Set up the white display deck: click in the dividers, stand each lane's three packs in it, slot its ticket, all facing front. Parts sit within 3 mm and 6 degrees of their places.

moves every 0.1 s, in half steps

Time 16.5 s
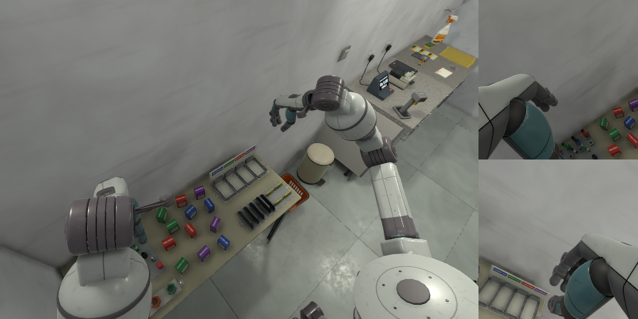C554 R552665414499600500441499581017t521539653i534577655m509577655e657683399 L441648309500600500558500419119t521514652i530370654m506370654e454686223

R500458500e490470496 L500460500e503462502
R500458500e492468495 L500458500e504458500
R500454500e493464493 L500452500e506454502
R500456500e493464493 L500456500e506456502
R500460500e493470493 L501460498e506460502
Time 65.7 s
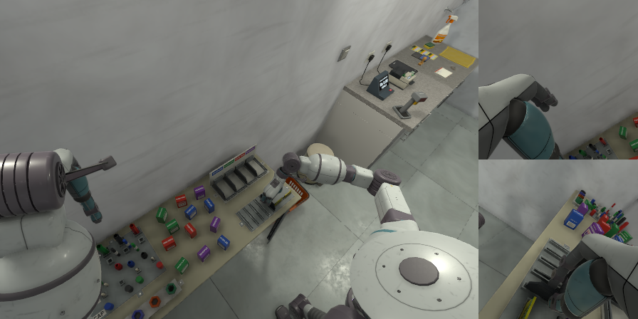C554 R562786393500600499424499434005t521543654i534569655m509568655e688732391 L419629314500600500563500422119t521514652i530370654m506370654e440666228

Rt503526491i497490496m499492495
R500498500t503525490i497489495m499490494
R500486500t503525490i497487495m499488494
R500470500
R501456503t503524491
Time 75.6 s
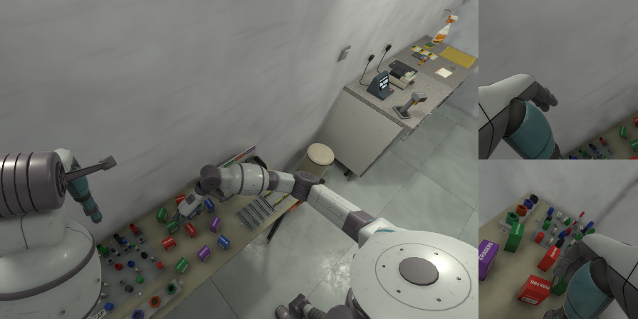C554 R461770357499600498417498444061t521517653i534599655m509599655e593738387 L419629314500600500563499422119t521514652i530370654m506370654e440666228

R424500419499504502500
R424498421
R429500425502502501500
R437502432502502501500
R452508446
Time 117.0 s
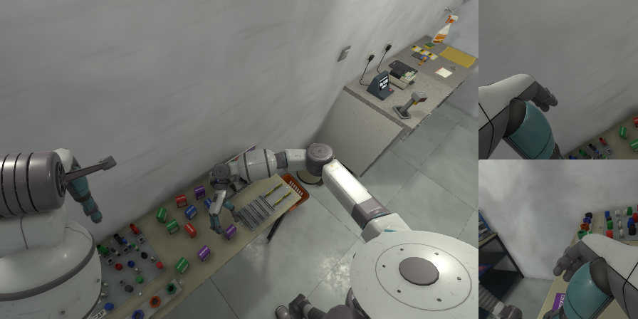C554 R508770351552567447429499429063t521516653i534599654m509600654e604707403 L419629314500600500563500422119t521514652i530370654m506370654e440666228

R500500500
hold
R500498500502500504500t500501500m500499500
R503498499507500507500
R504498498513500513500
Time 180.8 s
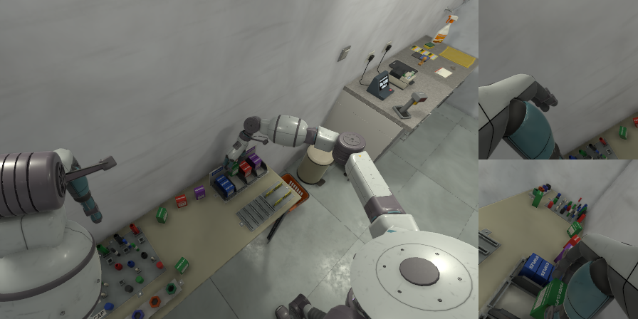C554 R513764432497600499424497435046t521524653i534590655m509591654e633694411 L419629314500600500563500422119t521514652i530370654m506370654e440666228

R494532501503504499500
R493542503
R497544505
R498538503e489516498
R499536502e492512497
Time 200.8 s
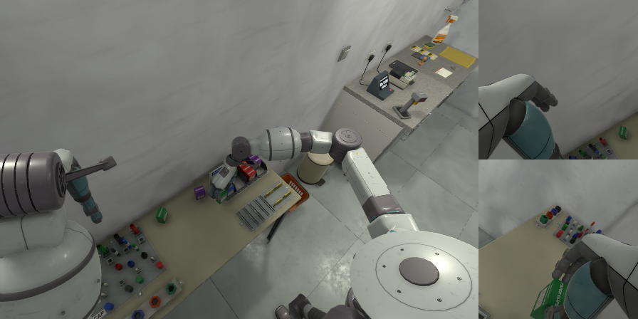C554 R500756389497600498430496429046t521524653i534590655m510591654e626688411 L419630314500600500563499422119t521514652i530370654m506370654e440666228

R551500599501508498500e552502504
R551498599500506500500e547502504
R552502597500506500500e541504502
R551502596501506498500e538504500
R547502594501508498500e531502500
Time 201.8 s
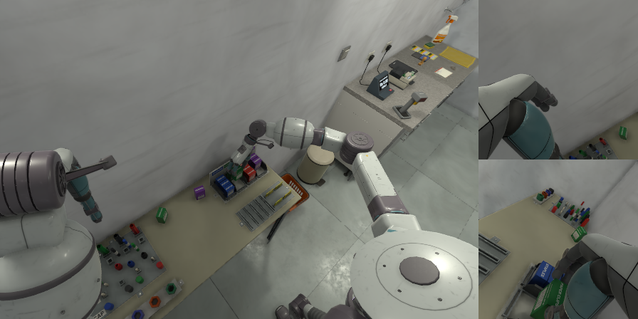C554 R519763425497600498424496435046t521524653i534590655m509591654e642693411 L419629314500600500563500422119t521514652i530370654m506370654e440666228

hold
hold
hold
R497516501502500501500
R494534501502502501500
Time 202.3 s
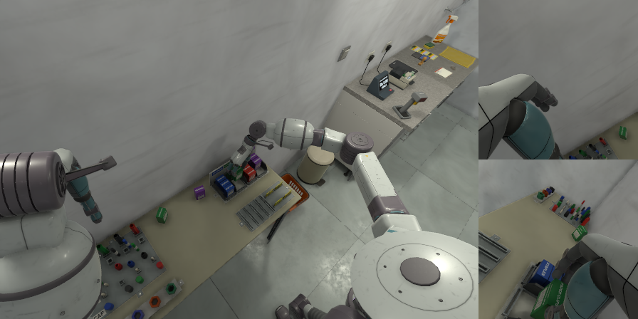C554 R519764425497600499424497435046t521524653i534590655m509591654e642693411 L419629314500600500563500422119t521514652i530370654m506370654e440666228

R493546503
R494542506
R497538505t502511498i500495499m499494498e491514499
R499534502
R499526502
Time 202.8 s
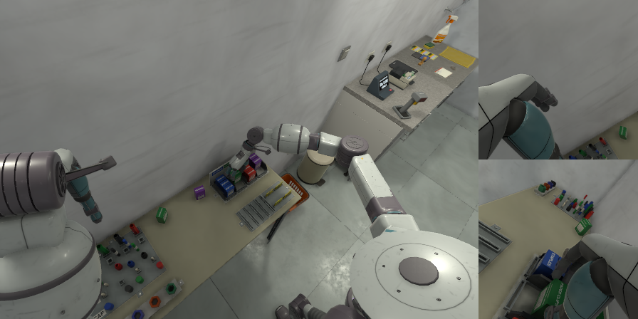C554 R517775426497600499423497436046t522524653i534591655m509590654e639699411 L419630314500600500563499422119t521514652i530370654m506370654e440667228

R500520500
R500512500
hold
hold
hold
Rt500505500i500497500m500498500
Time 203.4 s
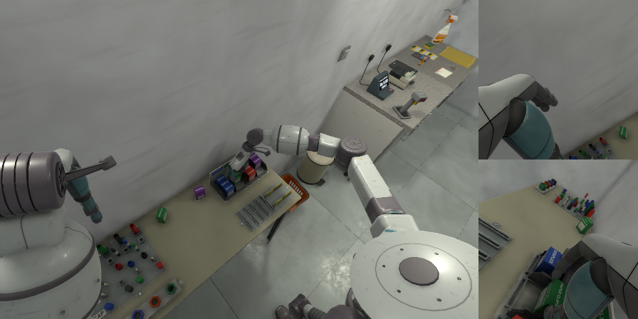C554 R517778426497600499423497436046t522524653i534591654m509590654e639700410 L419629314500600500563500422119t521514652i530370654m506370654e440666228

Rt500499500i500499500m500499500
Ri500501500m500501500
hold
Rt501500500i500502500m500501500
Rt500499500m500501500
Rt500497500i500504500m500504500
Rt500497500i500503500
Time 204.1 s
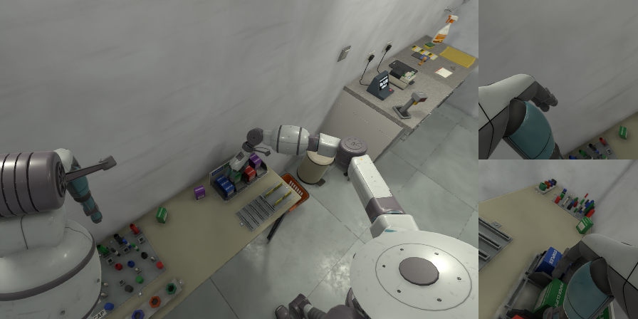C554 R517778426497600499423497436052t522521653i534593655m509593654e639700411 L419629314500600500563500422119t521514652i530370654m506370654e440666228

Rt500498500i500503500
Rt499500500
R500490500m500501500
R500472500
R487460494500502500500
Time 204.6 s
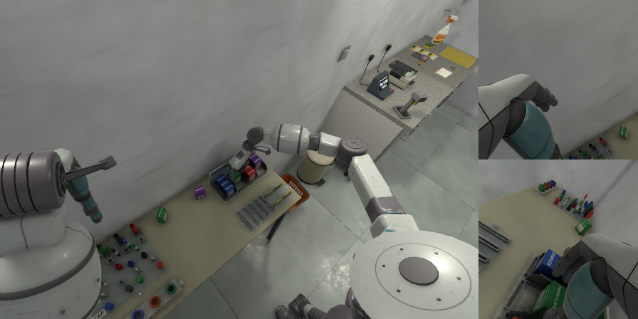C554 R517776426497600499423497436056t521519653i534596655m509596654e639699411 L419629314500600500563500422119t521514652i530370654m506370654e440666228

R466460483500504500500e479476503
R438472470500508500500e457478501
R417484459501510498500e440486498
R406494455501510498500e429494496
R402498452500512500500e424496492
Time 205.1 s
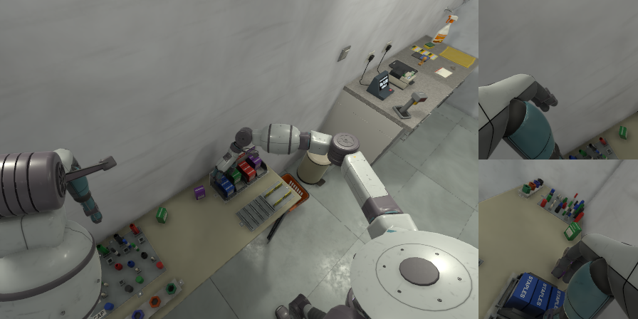C554 R498769417498600499419498442056t521519653i534596655m509596654e627695410 L419630314500600500563499422119t521514652i530370654m506370654e440666228

R404500453500512500500e424496490
R402496452499512502500e421492486
R408502454500512500500e422496484
R412500459502510501500e429494481
R430506465502508501500e442498483
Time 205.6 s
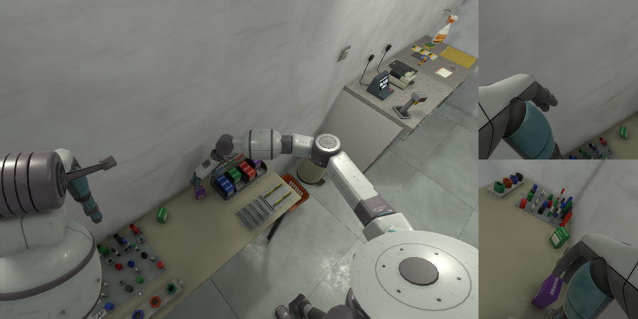C554 R474769405498600499413498450056t521519653i534596655m509596654e607694406 L419629314500600500563500422119t521514652i530370654m506370654e440666228

R448512474501506503500e457504485
R469512485
R487506494502502501500
R498502499500502500500
hold
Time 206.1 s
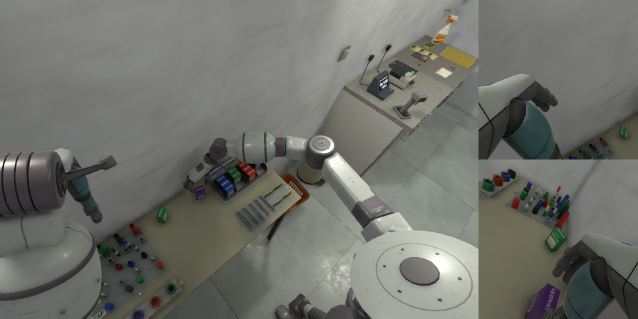C554 R469771402498600499412498453056t521519653i534596655m509596654e600694404 L419629314500600500563500422119t521514652i530370654m506370654e440666228

hold
hold
R499516502t500499500i499502500m500502500
R499534502t500498500i500503500m500503500
R500542500
R497532501501500503500i500501500m500501500
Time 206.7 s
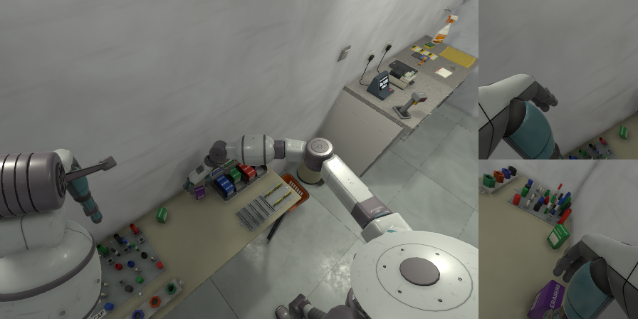C554 R469777402498600499412498453060t521518653i534599655m509599654e599698403 L419629314500600500563500422119t521514652i530370654m506370654e440666228

R499518502
hold
hold
R501502498
hold
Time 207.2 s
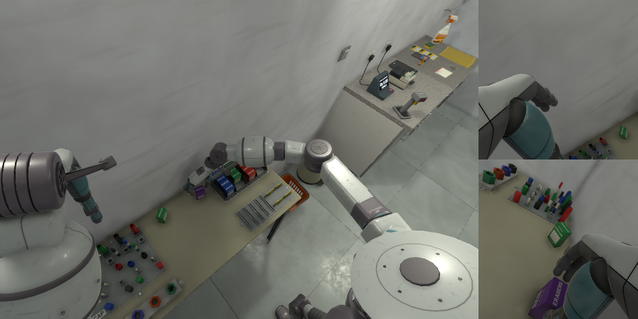C554 R468779402497600499412497453061t521518653i534599655m509599654e600700403 L419629314500600500563500422119t521514652i530370654m506370654e440666228

hold
hold
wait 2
R500502500t500504500i500496500m500497500
Rt500505500i500495500m500495500
Ri500495500m500495500
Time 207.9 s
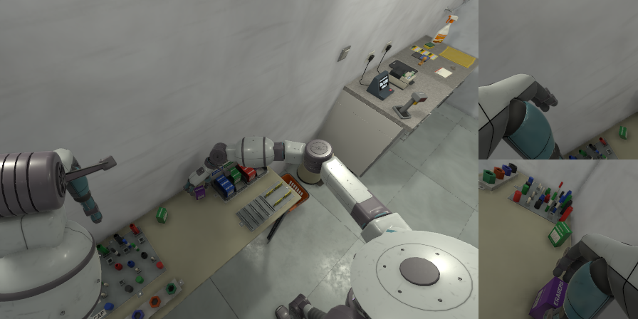C554 R468780402497600499412497453058t521519653i534597655m509598654e600700403 L419629314500600500563500422119t521514652i530370654m506370654e440666228

Rt500504500i500495500m500495500
Rt500504500i500495500m500495500
Ri500495500m500495500
Rt500501500i500499500m500499500
Rt501505499i500498499m500499499
Rt501510499i499497499m500497499
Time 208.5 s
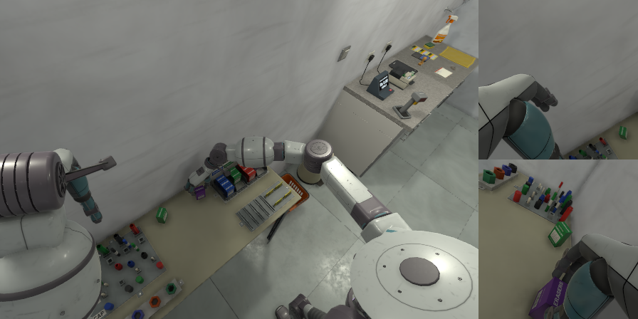C554 R468780402497600499412497453048t521523653i534592655m509592654e599700403 L419629314500600500563500422119t521514652i530370654m506370654e440666228

Rt501511498i499495499
R500490500i499494500m500495499
R502472501t500510499m500494499e501476506
R500448500i500493499
R500430500
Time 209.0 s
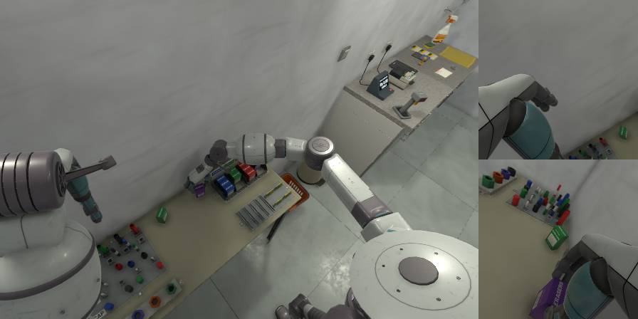C554 R468773402497600499412497453046t521524653i534591655m509591654e600696404 L419629314500600500563499422119t521514652i530370654m506370654e440666228

R506416494500502500500
R514404490500506500500e525438513
R529420488498514499500e541434517
R544458495498526499500
R553492503498536499500
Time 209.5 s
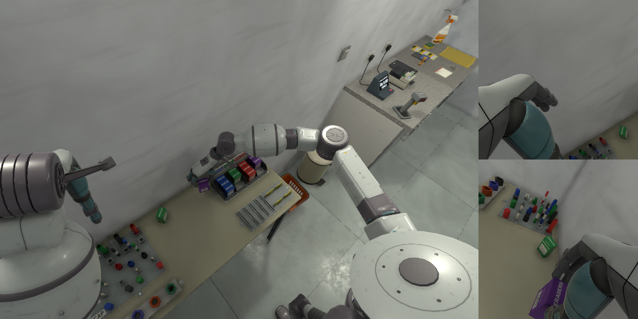C554 R476756401497600500406497466046t521523653i534590655m509591654e609682408 L419629313501600500563499422119t521514652i530370654m506370654e440667228

R549498512500538500500
R543498518500538500500e548444507
R541500517500538500500t502511498i499496499m499496499
R540498518500540500500
R540500518498540499500
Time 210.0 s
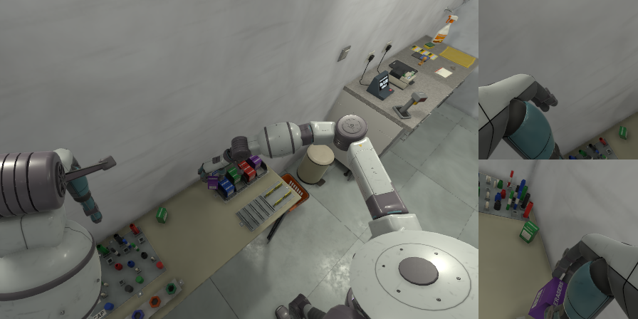C554 R487755405497600501400497501046t522524653i533591654m509591655e622669409 L419629314500600500563500422119t521514652i530370654m506370654e440666228

R541500521498540499500
R539498520500540500500
R538498522500540500500e529476499
R539500520501540498500e526484500
R538498519501540498500e523494501
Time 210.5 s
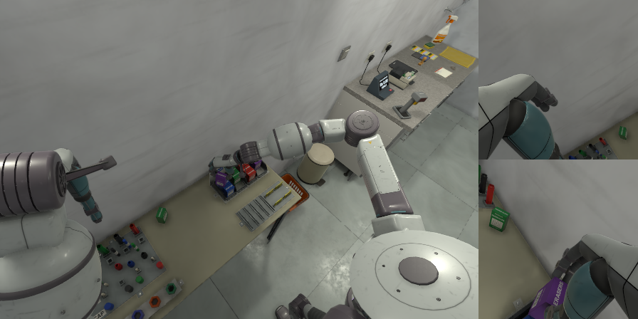C554 R497756411498600502407497537046t522524653i533591654m509591655e630662410 L419629314500600500563500422119t521514652i530370654m506370654e440667228

R538498522500540500500e525502502
R538500522500540500500e521502501
R538502522501540498500
R537500521501538498500t500510498i500494499
R537498521501538498500
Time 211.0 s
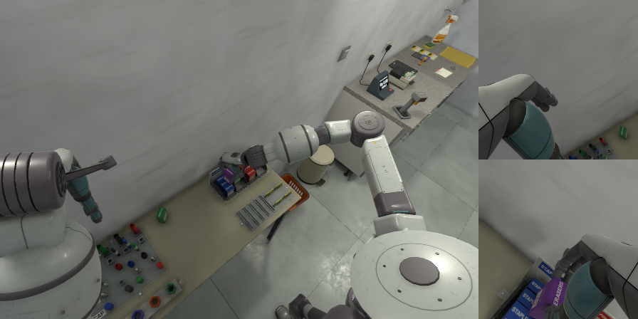C554 R506755416498600502424497565046t522524653i533591654m509591655e636663410 L419629314500600500563500422119t521514652i530370654m506370654e440666228

R538500522500540500500
R538498522500540500500e507498500
R538500522501540498500e503492499
R538498522501538498500e497492498
R535498522499538497500
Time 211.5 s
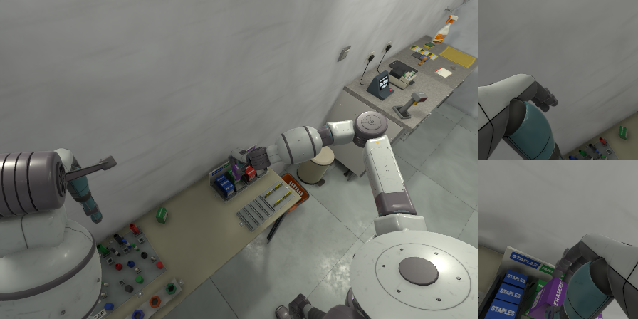C554 R518755423499600503455497589046t521524653i534591654m509591655e639663410 L419629314500600500563500422119t521514652i530370654m506370654e440667228

R535498522499540497500
R538502522499540497500
R538500522501540498500
R537500524501540498500e496496500
R537500524501538498500e491496499
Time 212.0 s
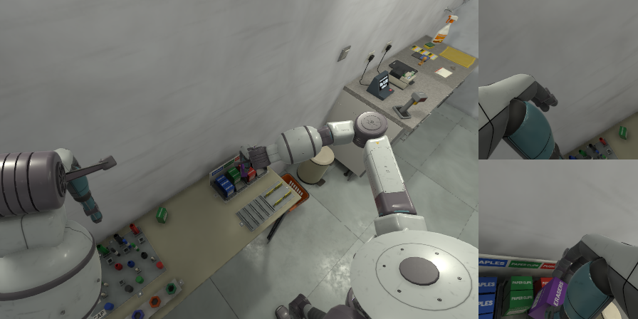C554 R528756429500600503490497599046t521524653i534591654m509591655e640664410 L419629314500600500563500422119t521514652i530370654m506370654e440666228

R535498522501538498500e491496499
R537500521499540497500
R537498521499540497500
R538500522498540499500
R537500524500538500500
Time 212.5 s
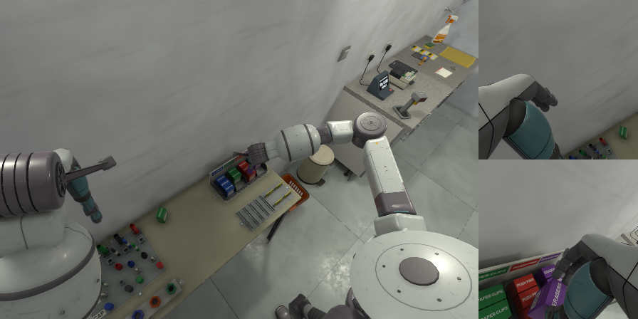C554 R538755435501600502526498597046t521524653i534591654m509591655e639664410 L419629314500600500563500422119t521514652i530370654m506370654e440666228

R537500524501538498500e493502500
R537500524499540497500t499510499e493500500
R535500522499540497500e493502500
R537500521501540498500e497506501
R537500524501538498500e497506501
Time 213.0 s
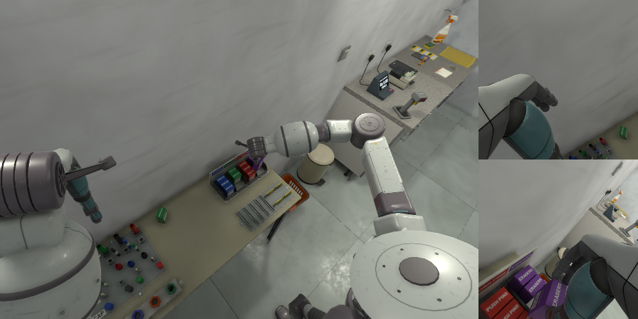C554 R548755441502600502558498581046t520524653i534590654m509591655e639666411 L419629314500600500563500422119t521514652i530370654m506370654e440666228

R537506524500538500500e499510502
R534516521500536500500e496514502
R525528516501526498500
R514540509499514497500
R504538500498506499500
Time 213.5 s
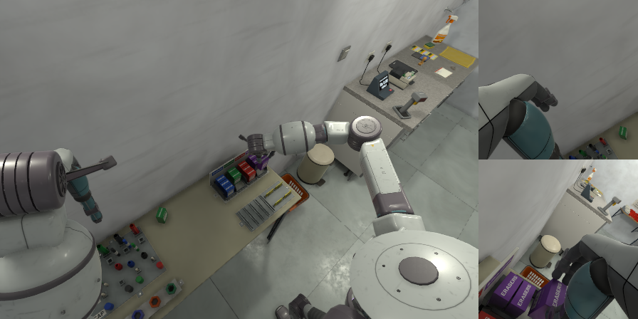C554 R554763445503600500576498565046t520524653i534590654m509591655e638670411 L419629314500600500563500422119t521514652i530370654m506370654e440666228

R500518500500502500500
R500502500t502511498
hold
hold
hold
hold
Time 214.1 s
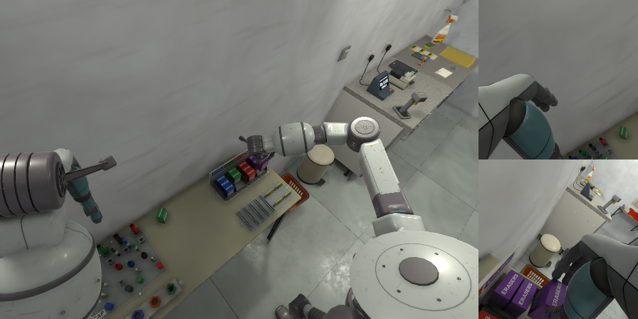C554 R554764445503600501576498565046t521524653i534591654m509591655e638671411 L419629314500600500563500422119t521514652i530370654m506370654e440666228

R499498502
hold
hold
hold
R498514499500502500500
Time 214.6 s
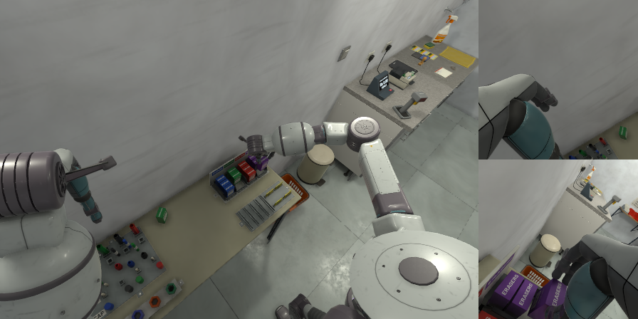C554 R554764445503600501576498565046t521524653i534591654m509591655e638671411 L419629314500600500563500422119t521514652i530370654m506370654e440666228

R497528501497504501500
R496540502497504501500
R497540505e486516500
R498538503e486514500
R499530502e493512500
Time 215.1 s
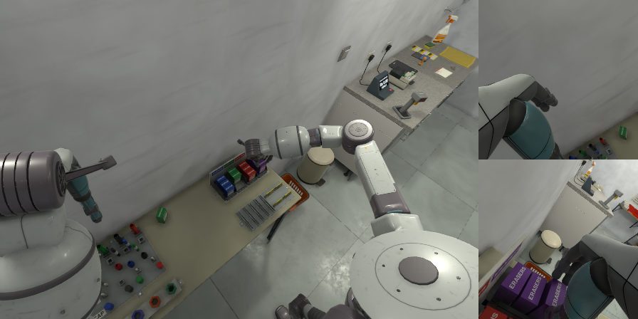C554 R553774446503600499577499563046t521524653i534591654m509591655e635676411 L419629314500600500563500422119t521514652i530370654m506370654e440666228

R500526500e493512500
R500520500
R500510500m501495498
R500504500
hold
hold
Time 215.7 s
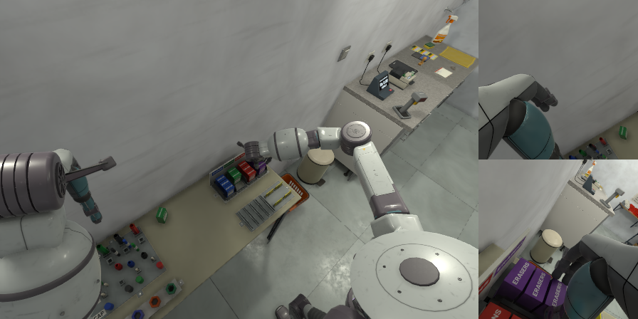C554 R553777446502600500577498563046t521524653i534590654m510591654e634678411 L419629314500600500563500422119t521514652i530370654m506370654e440666228

R502500501
R501500503501500498500
hold
R500502500
R502504501
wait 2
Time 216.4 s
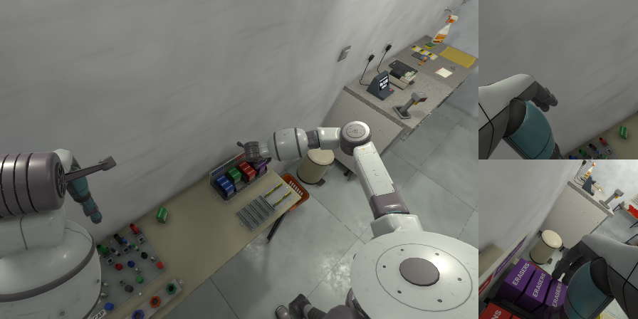C554 R553777446503600500577498563046t521524653i534590654m510591654e633678411 L419629313500600500563500422119t521514652i530370654m506370654e440666228

hold
R499500502
hold
hold
hold
R500500500
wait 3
Rt502511499i499496500
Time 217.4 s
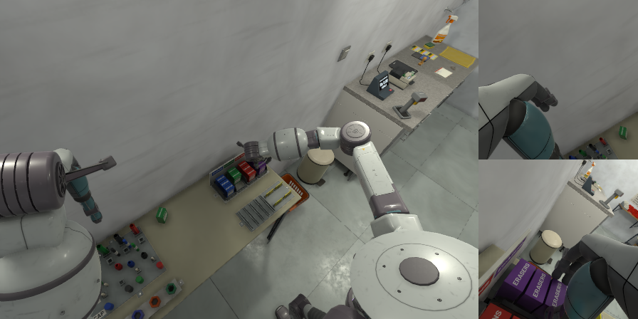C554 R553777446503600500577498563046t521524653i534590654m510591654e633678411 L419629314500600500563500422119t521514652i530370654m506370654e440666228

Rt501505500i499498500m500498500
Rt499500500i500500499m500500501
Rt500499500i500500499m500501500
Ri500501500
Rt500499499m500501499
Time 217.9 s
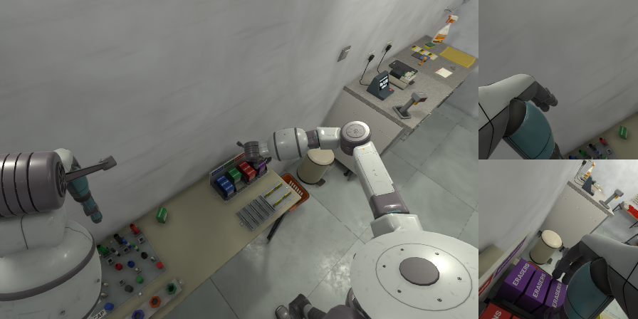C554 R553777446503600500577498563049t521522653i534592654m510592654e633678411 L419629314500600500563500422119t521514652i530370654m506370654e440666228

Rt500499500i500502501m500502500
Rt500497500i500503500m500504500
Rm500503500
Rt500499500i500502500
Ri500502500
R500490500t501500500
R501472498m499501500
